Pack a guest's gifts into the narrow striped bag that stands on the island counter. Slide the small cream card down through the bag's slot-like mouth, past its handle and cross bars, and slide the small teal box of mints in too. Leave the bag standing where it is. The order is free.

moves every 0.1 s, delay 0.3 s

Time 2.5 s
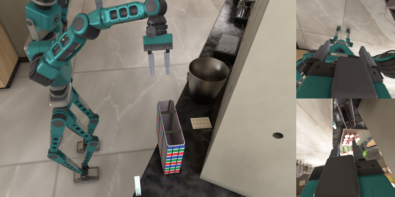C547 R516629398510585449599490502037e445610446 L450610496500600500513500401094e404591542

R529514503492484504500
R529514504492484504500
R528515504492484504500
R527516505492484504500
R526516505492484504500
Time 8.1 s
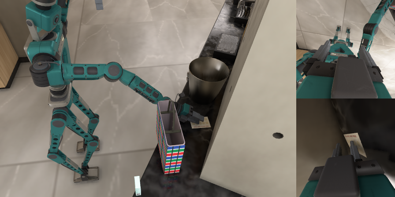C547 R570732429588545488458588523030e461671456 L450610496500600500513500401094e404591542

R467506514500492502500
R468506514500490502500
R468507514501489502500
R468506514501487502500
R470506514500486502500
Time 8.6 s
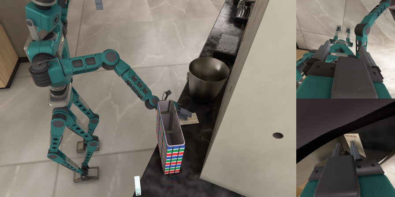C547 R556732435589545498456588518030e457666469 L450610497500600500513500401094e404591542

R473507513500487502500
R480506510500490502500
R486506507501493503500
R491507504
hold
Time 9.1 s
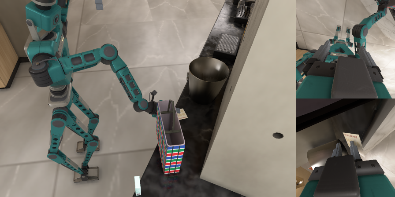C547 R541732442587545519453588506030e455661473 L450610496500600500513500401094e404591542

R495507502500499502500
hold
hold
R496506501e502494496
R496504501e502493496
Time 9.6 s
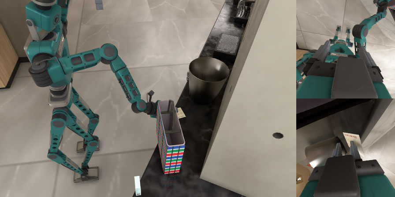C547 R540732443587545522453588505030e455661473 L450610496500600500513500401094e404591542

R494501502501499502500e501494498
R488499502501498498500e500497500
R483497502501496492500e500500500
R478497503500494488500e501507499
R475498503500493485500e501514498
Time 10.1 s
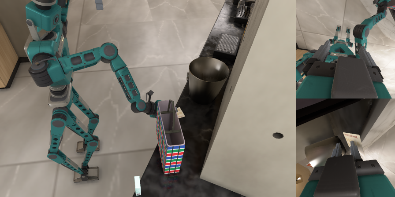C547 R538732443587544523454589505032e455658472 L450610497500600500513500401094e404591542

R473500503500493484500e501520497
R475500502500493484500
R482504501501494487500
R490510499501495489497
R497515497500496491500
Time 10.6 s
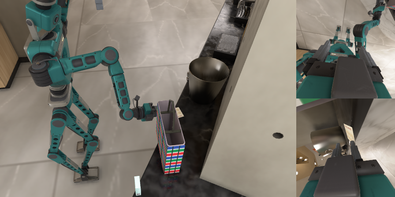C547 R526731444592522533476597501032e456664472 L450610496500600500513500401094e404591542

R501517496500497492494
R506514499500497494494
R510510502500498496494
R514505505500499498494
R516502507500500500493
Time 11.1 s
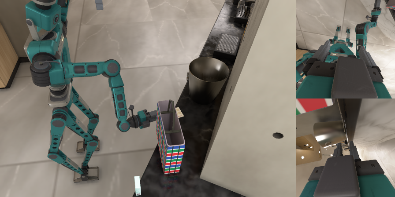C547 R523738443591504541496600500023e457679465 L450610496500600500513500401094e404590542

R515500506
R510499504e502497498
R505500502e502497498
R501500501
hold
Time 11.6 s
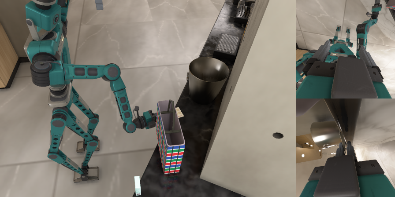C547 R530739446591502542498600501013e457681463 L450610496500600500513500401094e404591542

R500500500500500500496
R500500500
R500500500500500500496
R500500500500500500497
hold
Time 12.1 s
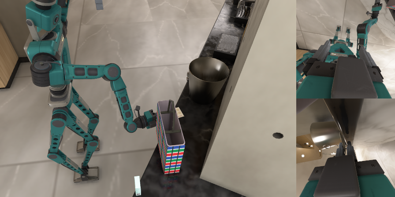C547 R531739446591502542498600501011e457680463 L450610496500600500513500401094e404591542

hold
hold
R500502500500500501497
hold
hold
R497497501500500500504
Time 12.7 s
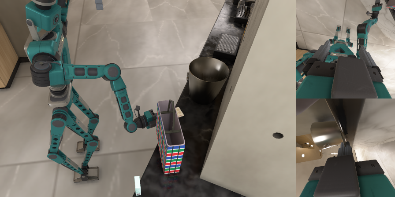C547 R531739446591501542498600501004e457680463 L450610496500600500513500401094e404591542

R493491503
R488479504
R483470502499501500490
R480463496498502502500e497466519
R480458491497502504500e498459514
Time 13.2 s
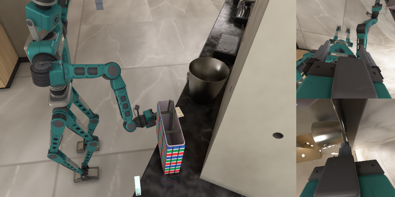C547 R529737447591502542498600501000e457679464 L450610496500600500513500401094e404591542

R484454488496502506500e498450507
R488452487496503508500e496441502
R493450490497503509500e491436499
R498452494497503508500e486437496
R501469497498501505500e489459496
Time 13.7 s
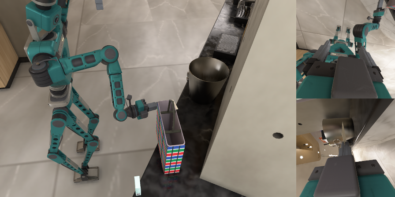C547 R519714443592511538490599495000e455652473 L450610496500600500513500401094e404591542

R501489499e496486498
L501500500
hold
hold
hold
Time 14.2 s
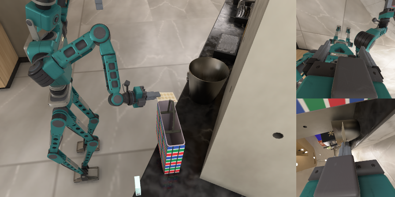C547 R517698441591521535480598492000e451634472 L450610496500600500513500401094e404591542

R502495499500500502500e498492497
R505489498499498504500e496483493
R508479497498496507500e492474490
R511471496497495510500e488469490
R514463495496494513500e484463485
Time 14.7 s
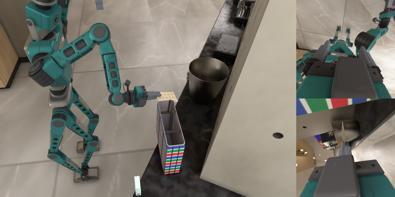C547 R518696441591523535478597492000e450633471 L450610497500600500513500401094e404591542

R516459493495493515500e484466483
R515457491495492516500
R510459489495493516500
R500464486495496516500
R488469482495499516500
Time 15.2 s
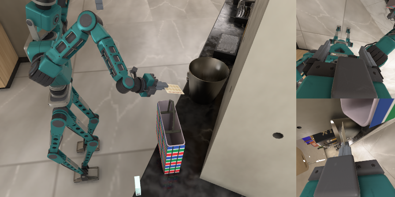C547 R526675437577547544457588480000e443614463 L450610497500600500513500401094e404591542

R475476477494502516500
R465482472494504516500e489488498
R460485471494505516500e488489498
R459486470494506516500e491491498
R467490468495507514500
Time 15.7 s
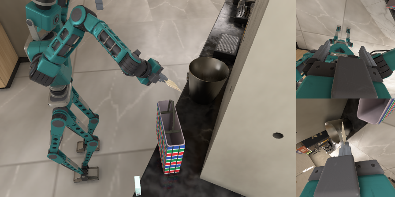C547 R520660428560570539435571472000e439609460 L450610497500600500513500401094e404591542

R478494465496508512500
R493501460497509510500
R506505458498509507500
R514508461499509504500
R517508467499508502500
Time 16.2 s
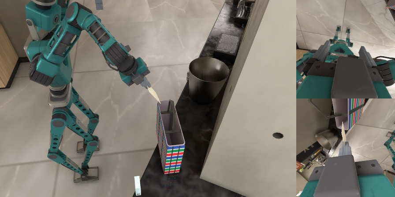C547 R504654407543587523415548478000e438606455 L450610497500600500513500401094e404591542

R513506477499506501500
R508503486500504500500
R504501493500502500500
R502500497
hold
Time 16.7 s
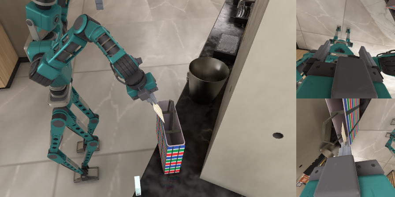C547 R510658391541590517411543488000e446611443 L450610497500600500513500401094e404591542

hold
hold
R502503501
R504507501
R506512501499500500500
R508516502
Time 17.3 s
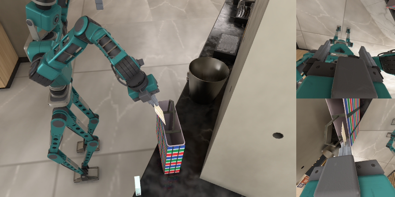C547 R511658390541590516410543489000e447611442 L450610497500600500513500401094e404591542

R510520502
R511523501
R511524501500500501500
R511523502e507510497
R509519501e504507497
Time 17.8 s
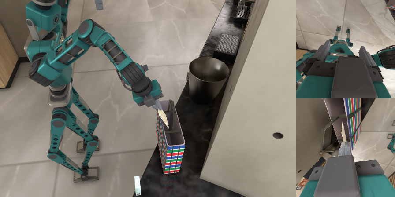C547 R516668391541590516410543488000e450616443 L450610497500600500513500401094e404591542

R506513500
R503507500
hold
hold
hold
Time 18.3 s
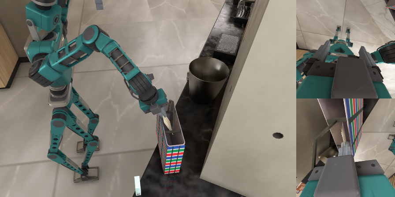C547 R520676392540590516410542488000e453620441 L450610497500600500513500401094e404591542

R500499500500500500513
hold
hold
hold
hold
hold
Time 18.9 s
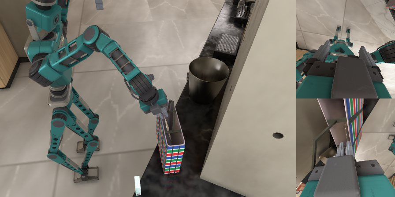C547 R520676392540590516410542488013e453620441 L450610497500600500513500401094e404591542

R498498500
R495495500
R491490499
R486485498
R483482498
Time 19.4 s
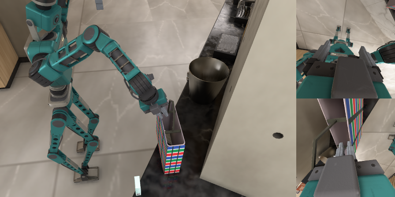C547 R519676392540590516410542488013e453620442 L450610497500600500513500401094e404591542

R482481498
R482481498
R482481498500500500500
R485484498e490488501
R490488499
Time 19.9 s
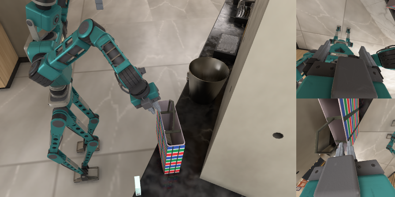C547 R510666391541590515410542488013e448614444 L450610497500600500513500401094e404591542

R494493499
hold
hold
hold
R499503497498501500503
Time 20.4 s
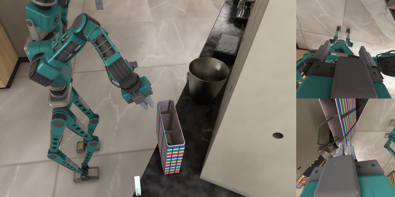C547 R505660390541590515410543488013e445610445 L450610497500600500513500401094e404591542

R498507494495502501511
R497513487492502502500
R496519480489503503514
R493527472487503506500
R491532467487503508508e514518496
R490535463488503509500e515519491
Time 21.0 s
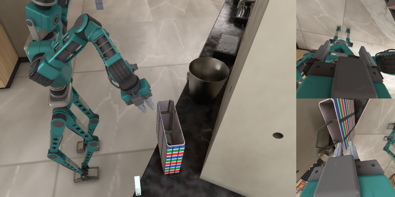C547 R504664386539592506409540487028e447613447 L450610497500600500513500401094e404591542

R490535462488502509503
R489535461488502509500
R489535461488503509500
R490534461488503509500
R490534462488502508500e512529485
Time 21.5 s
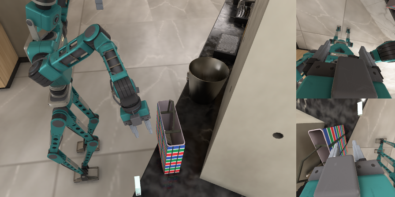C547 R499682367524595482404522484043e456625442 L450610497500600500513500401094e404591542

R491534466490502507500e509527485
R494533472492502506500e508528487
R497531481494501504500e507525489
R500528489
R501520494499500500500
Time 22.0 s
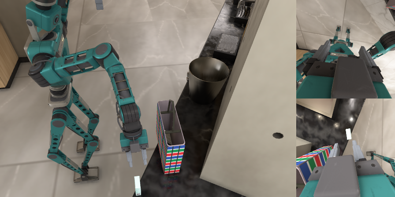C547 R494700348510593463401505486043e461638436 L450610497500600500513500401094e404591542

R500511497
R500505499
R500502500
hold
hold
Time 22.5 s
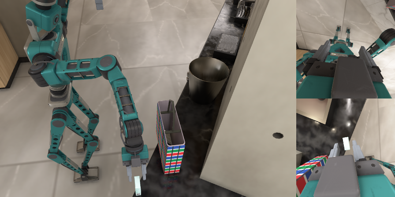C547 R494713341506591458401500487043e464648431 L450610496500600500513500401094e404591542

R501505499500500500497
R501511498500500500497
R500517496
R500521495500500500497
R500518496
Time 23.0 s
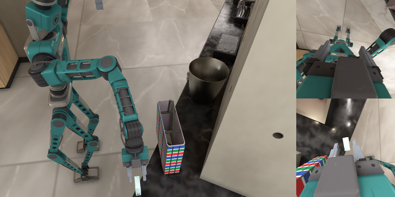C547 R494714341506591458401500487041e464649431 L450610497500600500513500401094e404591542

R501513497500500500496
hold
hold
R500500500
R500500500500500500497e499496500
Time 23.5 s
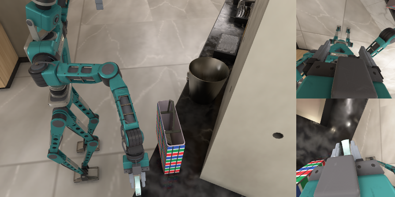C547 R494723339506591458401500487033e464655428 L450610497500600500513500401094e404591542

hold
R499500500500500500497
hold
R500500500500500500497
hold
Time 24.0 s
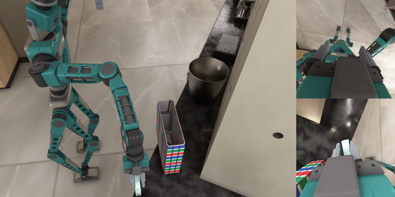C547 R494723339506591458401500487027e464654428 L450610497500600500513500401094e404591541

R500500500500500500497
hold
R500501500500500500497
hold
R500501500500500500497
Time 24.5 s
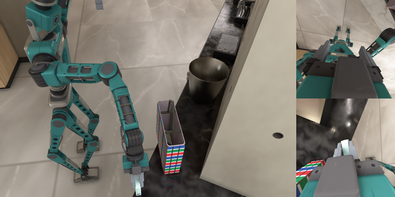C547 R494723339506591458401500487022e464654428 L450610497500600500513500401094e404591541

R500501500500500500497
R501501500500500500497
R501501500500500500497
R500501500500500500497
R500501500500500500497
R500501500500500500497
R500498500500500500497
R500492500500500500497
R501482503501500500497
R502473508502500499497
R505468518502501498497
R507468529503501498497e497476523
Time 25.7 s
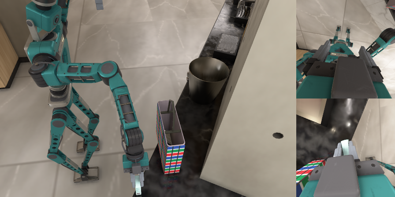C547 R494721339506591458401500487022e464653428 L450610496500600500513500401094e404591541

R508470538505502497497
R508471542506502497497
R507471543506502498497
R507470543506502498497e490479527
R507468543506501498497
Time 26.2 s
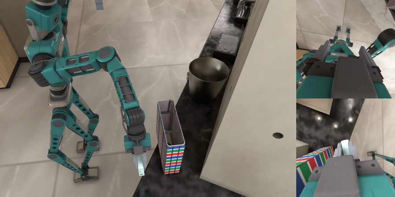C547 R497704354509593464401506489022e463642438 L450610497500600500513500401094e404591542

R507467542506500499497
R507466539506501501497
R507465538505501503497
R506463536504500505497e490487512
R505461534503499506497e491487507
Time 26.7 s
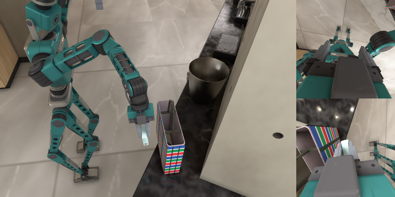C547 R501685379511596475401509492022e456631455 L450610497500600500513500401094e404591542

R509461531501499506497e494490502
R515464530499498506497e497494498
R522471528497497504500e501498494
R530480526494497502500e505504492
R534490521491498499500
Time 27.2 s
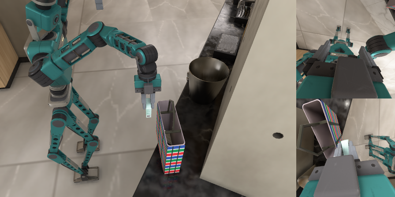C547 R506664398501598478400499491022e452625458 L450610497500600500513500401094e404591542

R533501514489498497500
R526506507489498496500
R515506501492498496500
R507503499496499497497
R503502500498500499497
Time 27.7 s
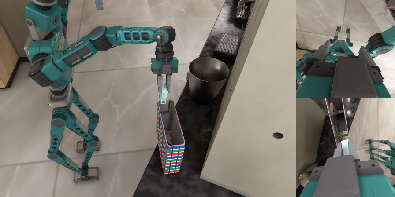C547 R522659408503593462401498487022e456631456 L450610497500600500513500401094e404591542

R501501500499500500497
R500500500500500500497
R500499500500500500497
R500500500500500500497
R500500499500500500497
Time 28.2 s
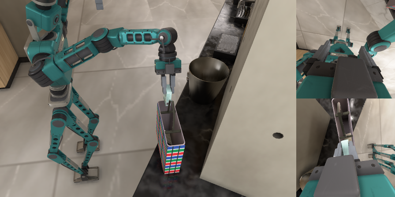C547 R524660407506591458401500487022e456632458 L450610497500600500513500401094e404591542

R500500500500500500497
hold
R500500500500500500497
R500500500500500500497
hold
R500501500
R500504499
R500509499499500500500
R500515499
